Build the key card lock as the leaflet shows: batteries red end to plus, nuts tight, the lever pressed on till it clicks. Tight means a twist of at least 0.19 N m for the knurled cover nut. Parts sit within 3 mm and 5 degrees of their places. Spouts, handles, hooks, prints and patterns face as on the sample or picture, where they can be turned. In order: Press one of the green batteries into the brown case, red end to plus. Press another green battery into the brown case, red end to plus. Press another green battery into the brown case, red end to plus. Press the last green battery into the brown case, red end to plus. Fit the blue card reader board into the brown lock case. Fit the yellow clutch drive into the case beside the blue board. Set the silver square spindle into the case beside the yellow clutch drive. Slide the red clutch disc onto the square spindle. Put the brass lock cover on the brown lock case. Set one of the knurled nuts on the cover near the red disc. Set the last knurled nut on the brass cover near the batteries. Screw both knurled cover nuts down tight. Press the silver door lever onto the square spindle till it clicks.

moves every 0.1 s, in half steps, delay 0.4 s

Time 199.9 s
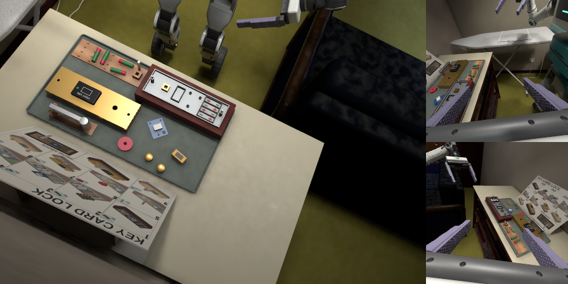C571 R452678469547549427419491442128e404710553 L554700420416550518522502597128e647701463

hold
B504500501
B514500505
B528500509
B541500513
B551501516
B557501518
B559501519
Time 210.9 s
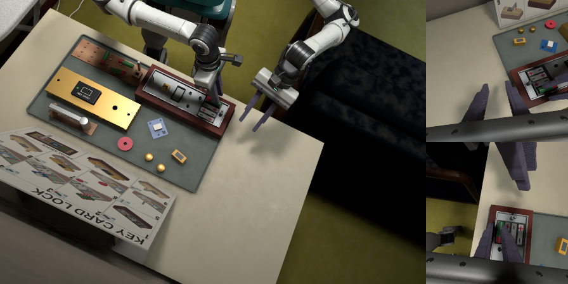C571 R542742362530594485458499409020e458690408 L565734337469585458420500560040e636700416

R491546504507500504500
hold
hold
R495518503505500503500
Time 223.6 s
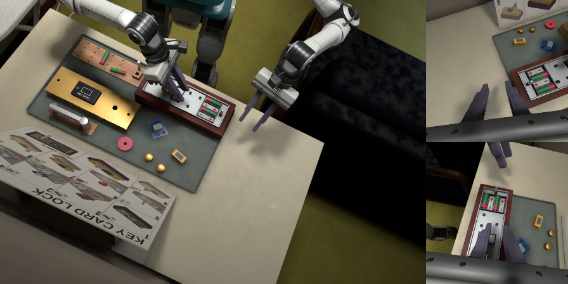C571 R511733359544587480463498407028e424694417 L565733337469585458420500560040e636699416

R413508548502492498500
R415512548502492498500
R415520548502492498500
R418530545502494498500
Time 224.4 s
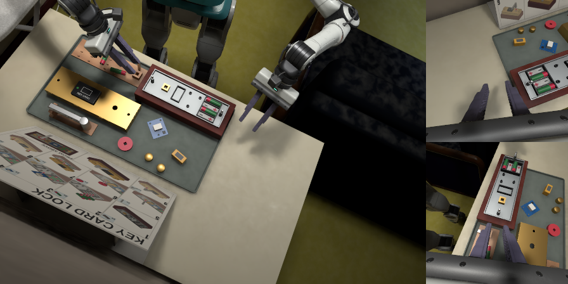C571 R472735381550586486473499404028e393697447 L565733337469585458420500560040e636699416

R498524500
hold
R500500500
hold
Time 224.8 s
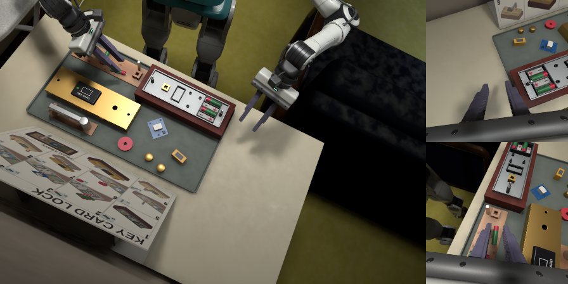C571 R461748387551585487476500403028e388699459 L565733337469585458420500560040e636700416

R500502500
R502514500
R502524500
R502524498
R500518500
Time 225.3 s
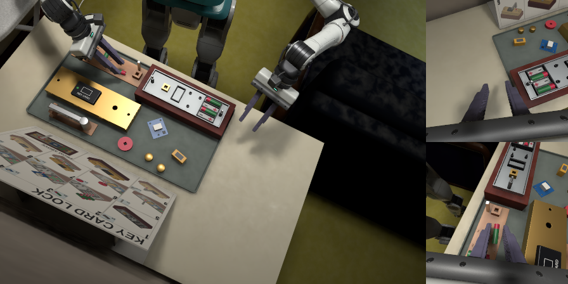C571 R461751387551585488476500403028e388700460 L565734337469585458420500560040e636700416

R500512500
R498506500
hold
R500500500
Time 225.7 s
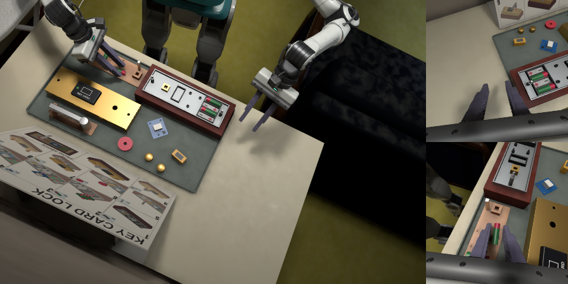C571 R461755387551585488476500403028e389701460 L565734337469585458420500560040e636700416

R500500500500500500482
hold
hold
hold
R500498500
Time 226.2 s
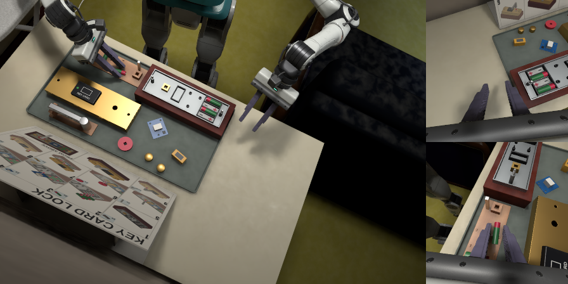C571 R461756387551585488476500403028e389701460 L565734337469585458420500560040e636700416

R500484500
R502466500500500500496
R502440498500500500504
R507422497
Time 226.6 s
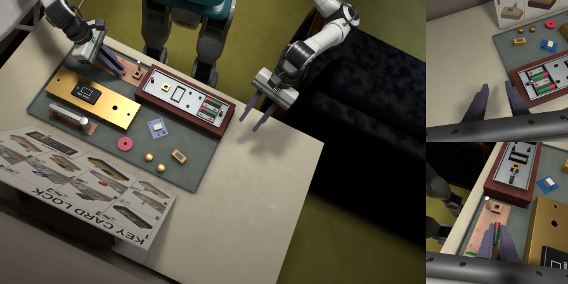C571 R461756387551585488476500403014e389701460 L565734337469585458420500560040e636700416

R529422489500500500500
R553434478500502500500
R573454470500504500500
R585472464500506500500
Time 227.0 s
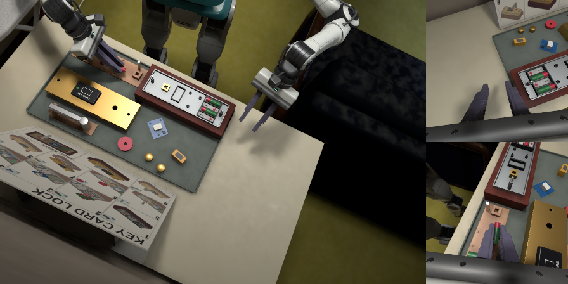C571 R461749387551585487476500403014e388699459 L565734337469585458420500560040e636700416

R589484463500508500500
R591492463498508500500
R591498461498508500500
R591502461498506498500
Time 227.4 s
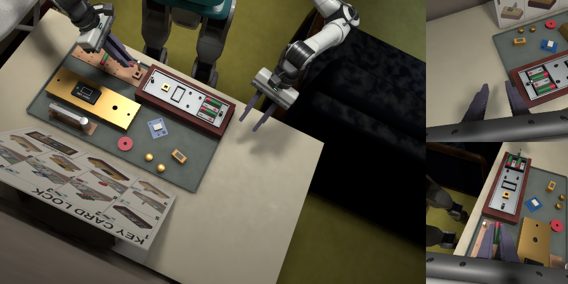C571 R472734383550585487474500403014e393697448 L565734337469585458420500559040e636700416

R589502463498506498500
R589502463498508500500
R591502463500508500500
R591504463500506500500
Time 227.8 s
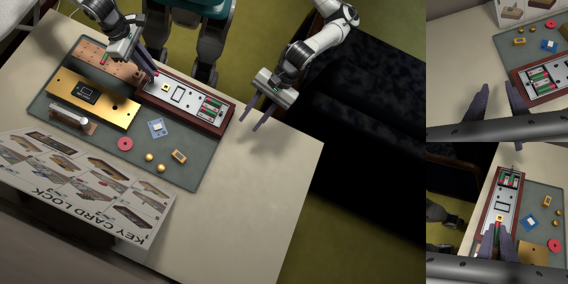C571 R492732374549586484469500405014e405698432 L565734337469585458420500559040e636700416

R589508463498506500500
R587510462498508500500
R585516464498508500500
R578526466
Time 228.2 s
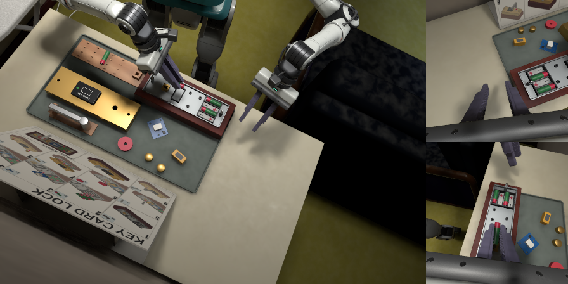C571 R512733366549585482464501407014e421697419 L565734337469585458420500559040e636700416

R551532478
R523532488
R505520495
hold
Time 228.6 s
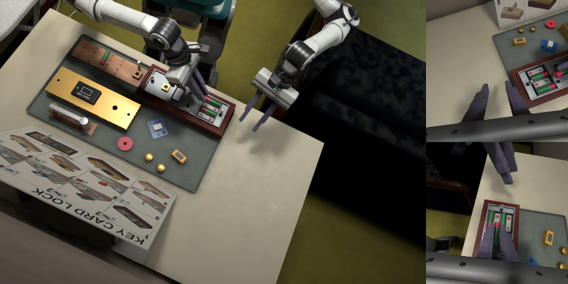C571 R532735358547586479459500409014e439696412 L565734337469585458420500559040e636700416

hold
R500500500
hold
R500502502
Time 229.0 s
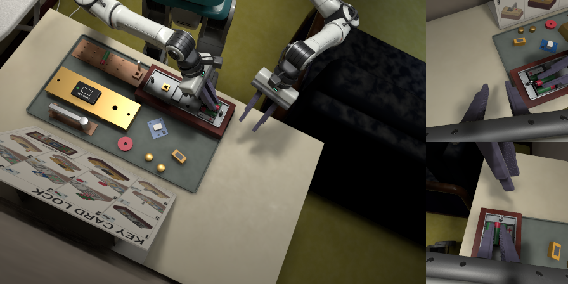C571 R540741354547585478459500409014e447697411 L565734337469585458420500560040e636700416

R500506502
R498510500500502500500
R498510500
R500506502
R500504500500500500510
R500502500500500500506
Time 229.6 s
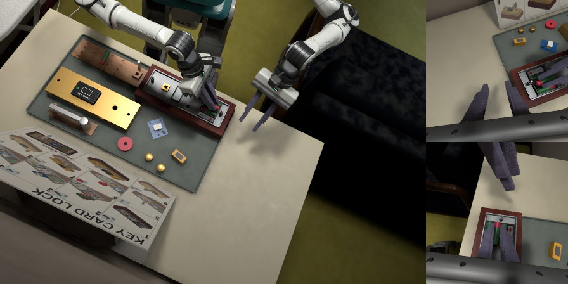C571 R540742355547585478459500409014e447698411 L565734337469585458420500560040e636700416

hold
hold
hold
hold
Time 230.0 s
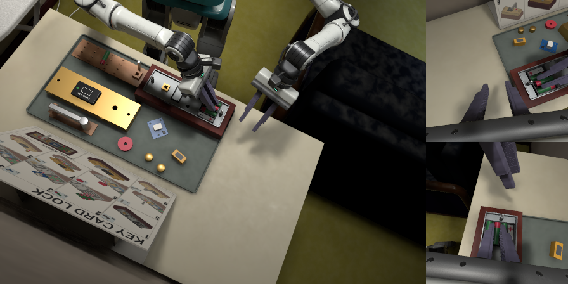C571 R539743355547585478458500409014e446699411 L565734337469585458420500560040e636700416

R502500502
R503490505
R504480509
R507486516
R506502520
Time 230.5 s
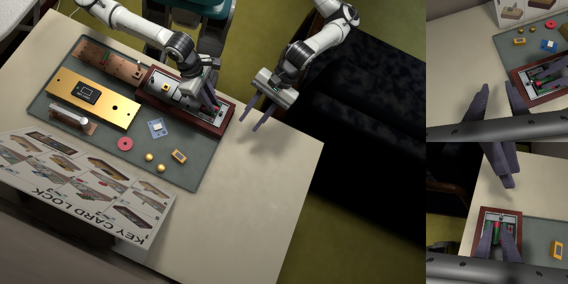C571 R539743354547585478458500409020e446699411 L565734337469585458420500560040e636700416

R504518513
R499528506502500500500
R496534501505500503500
R493540503507500505500
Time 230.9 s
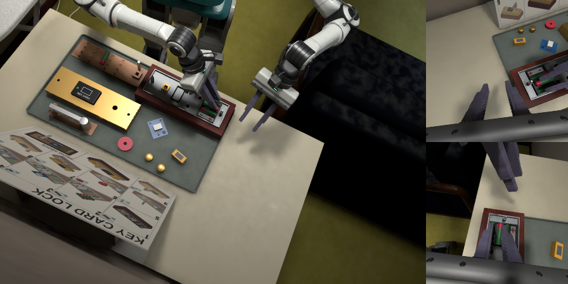C571 R541741357547585478458499409020e446698411 L565734337469585458420500560040e636700416

R493544505507500505500
R491552504509500506500
R491554504
R491554506511500508500
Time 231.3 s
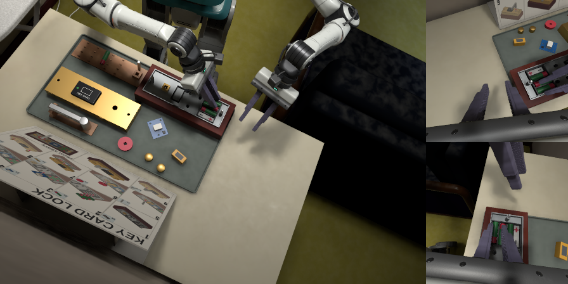C571 R541743358547585478458500409020e446699411 L565733337469585458420500560040e636699416

hold
hold
hold
R491552504
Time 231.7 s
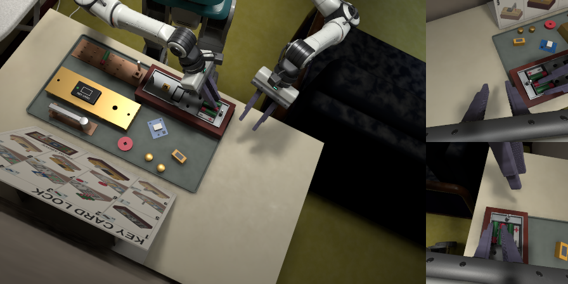C571 R541743358548585478458499409020e446699411 L565733337469585457420501560040e636699417

hold
R491550504
R491532504
R489510506
R484482507
R475456511505504503508
R453448519502512500500
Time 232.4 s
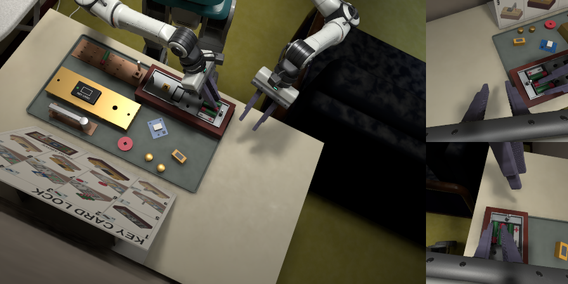C571 R541743358547586478458499409020e446699411 L565733337469585457420500559040e636700417

R427466530502522500500
R409480535502534502500
R403490536502544502500
R403496538502548502500e430510533
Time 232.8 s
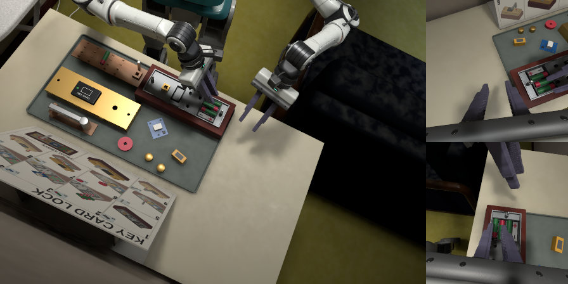C571 R537737360544587480456502410020e445696410 L565733337469585458420500560040e636700416

R401500538504550503500
R401502538504550503500
R400502539504550503500
R399502539504552503500
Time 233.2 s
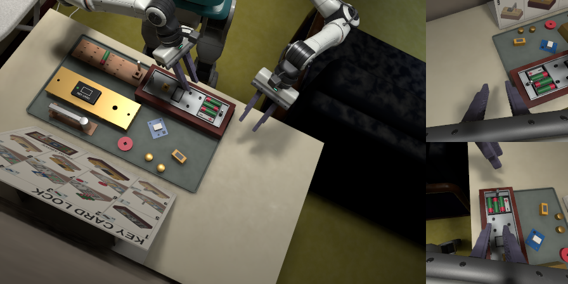C571 R517733368536588469433501426028e428695415 L565733337469585458420500560040e636700416

R399504539504552503500
R398504541504550503500
R400504541504550503500
R400506541504550503500
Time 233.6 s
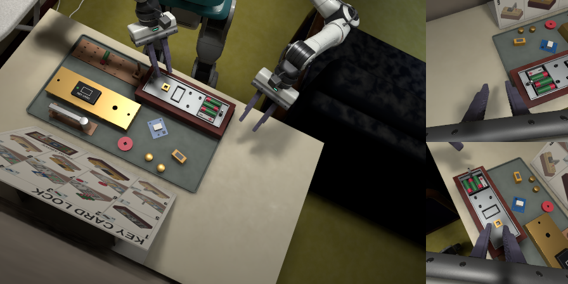C571 R495733377521589459410501456028e414696424 L565733337469585458420500560040e636700416

R400512543504550503500e455486550
R400520543504550503500e452478556
R406530541502546500500e457486563
R424550534502534500500
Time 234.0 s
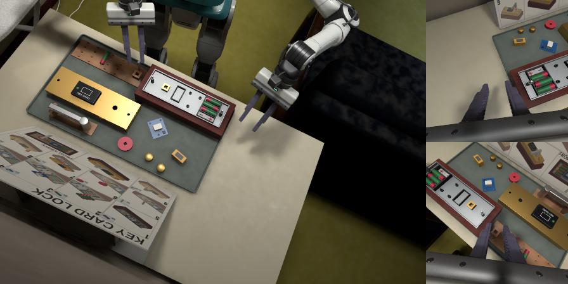C571 R473733386504590456400501493028e403697434 L565733337469585458420500560040e636700416

R444566526502520500500
R469562514502510502500
R491546504
R502524500
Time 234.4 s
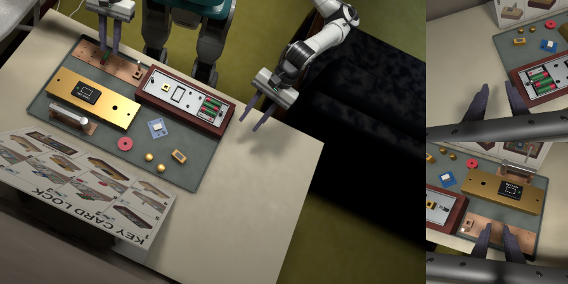C571 R452739395488590459404500528028e392694447 L565734337469585458420500560040e636700416

hold
R500500500
hold
R500502498
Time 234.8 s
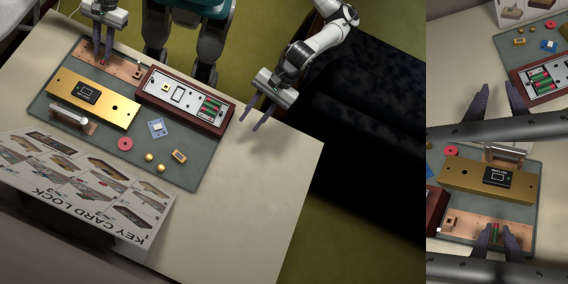C571 R446751397485591460406499535028e389697456 L565734337469585458420500559040e636700416

R500514498500498498500
R500524500500496498500
R500522502
R500518500
R500512500
R500506500500500500482
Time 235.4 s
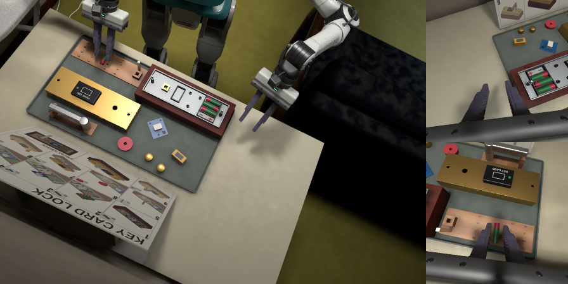C571 R446752397485591460406500534028e389698457 L565734337469585458420500560040e636700416

hold
hold
hold
hold
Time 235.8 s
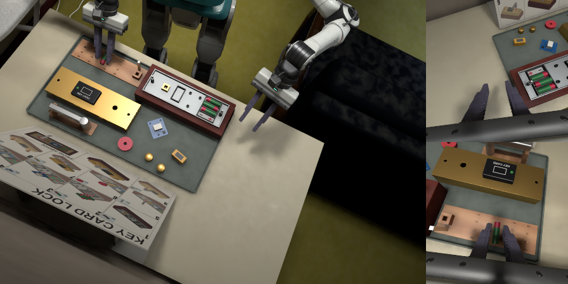C571 R446756397486591460406500533028e389699458 L565734337469585458420500560040e636700416

hold
R500496500500500500496
R500482500500500500504
R500464500
R502438498
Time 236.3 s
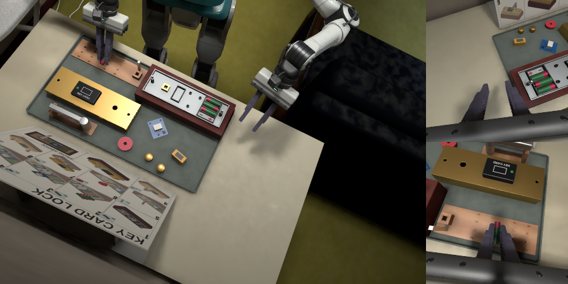C571 R446757397486591460406500533014e389700458 L565734337469585458420500560040e636700416

R507418493500498500500e501468472
R531422480500490500500e516472448
R558436467500480500500e535484427
R576456454500468502500e542490423
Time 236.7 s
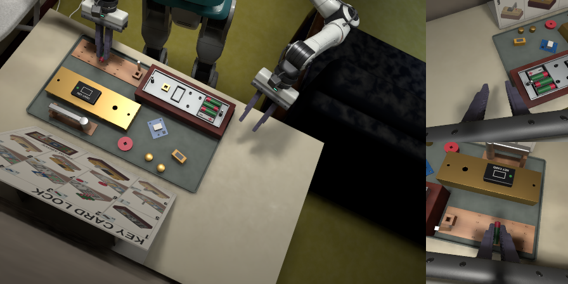C571 R446751397486591460406500533014e389698457 L565734337469585458420500560040e636700416

R586474448500458500500e542490433
R590486446500454500500
R592492445498452498500
R592498447498452498500
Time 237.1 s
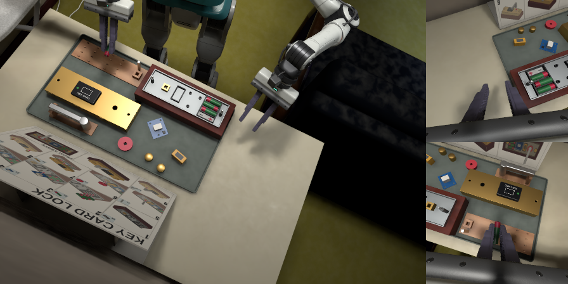C571 R455735392490591459403500522014e392693447 L565734337469585458420500559040e636700416

R592502447498452498500
R592502447498452498500
R592502449498452500500
R590502448498452500500
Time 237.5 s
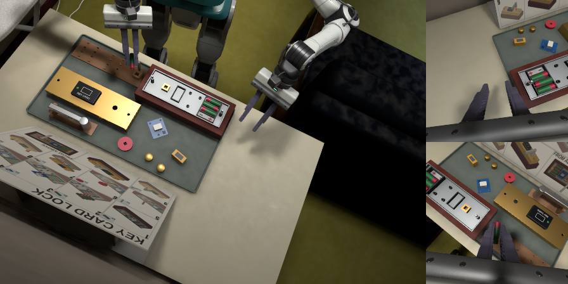C571 R475732380505591459401500487014e402692432 L565734337469585458420500559040e636700416

R590502448498452498500
R590504448498452498500
R590504448498452500500
R590506448498452500500
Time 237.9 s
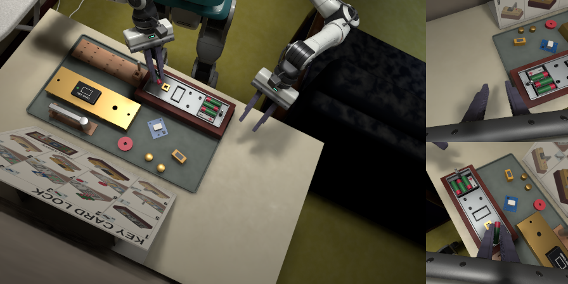C571 R496732369519591463412499452014e414692422 L565734337469585458420500559040e636700416

R589510450498454498500
R585520452498462498500
R576526454498474500500
R551532467498486500500
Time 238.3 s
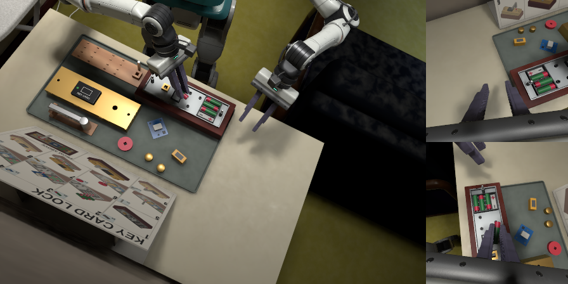C571 R516733357532591473436500423014e430690413 L565734337469585458420500559040e636700416

R524534482
R505522493
R498508498
hold
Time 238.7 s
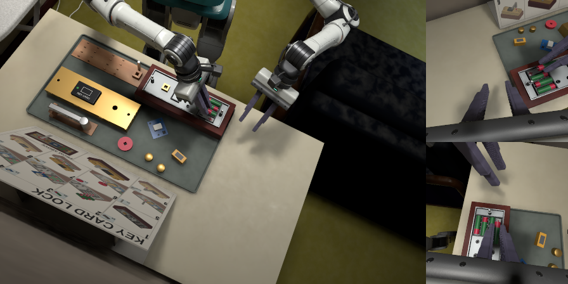C571 R534737348538591483458500409014e451688408 L565734337469585458420500559040e636700416

hold
R498504500
R498506500
R498510500
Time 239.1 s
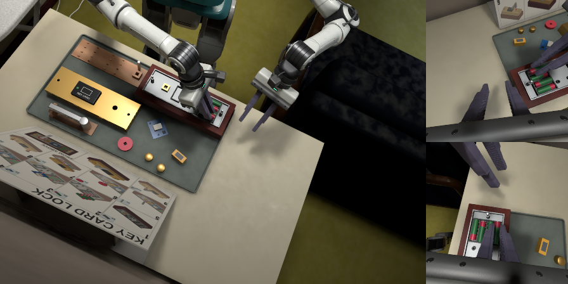C571 R536741346538591482458500409014e455690408 L565734337469585458420500560040e636700416

R498510500
R500508500
R500504500500500500510
R500502500500500500506
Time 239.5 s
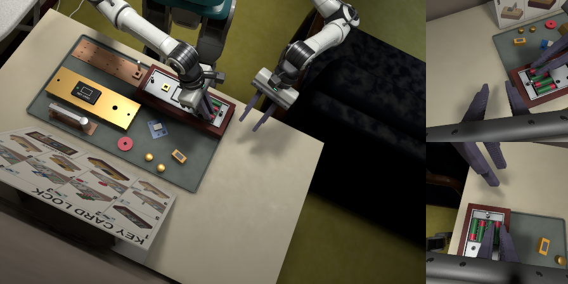C571 R535742346538591482458500409014e455690408 L565734337469585458420500560040e636700416

hold
hold
R500500500
R498488498
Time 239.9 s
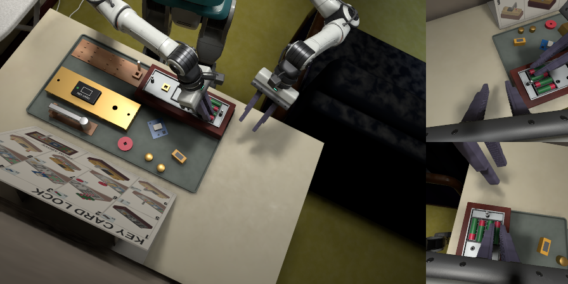C571 R535744346538591482458500409015e454691408 L565734337469585458420500560040e636700416

R497478493
R493486486
R491504482
R494516487
R497526495500500502500
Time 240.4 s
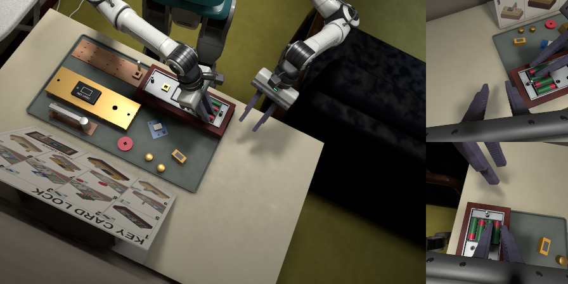C571 R535743346538591482458500409020e454690408 L565734337469585458420500559040e636700416

R496532499499500504500
R494536499499500506500
R490544498500500508500
R488546498500500508500
